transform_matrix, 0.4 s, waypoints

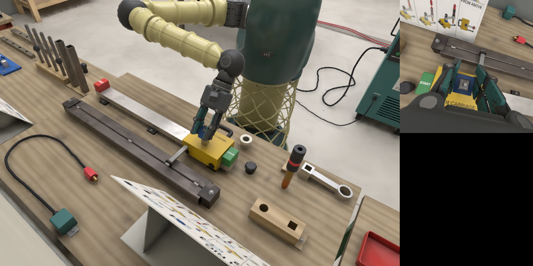R 808 -102 1000, 57 -17 -80, -29 -96 0, 35. Base. Camera 1385 93 1611, -66 -24 -71, -35 94 1
matrix: 0.769 -0.290 0.569 0.808 -0.233 -0.957 -0.173 -0.102 0.595 0.000 -0.804 1.000; gripper: 0.035
base: 0.000 0.000 0.000

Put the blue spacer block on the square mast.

matrix: 0.767 -0.290 0.573 0.808 -0.237 -0.957 -0.168 -0.102 0.597 -0.007 -0.802 0.965; gripper: 0.024
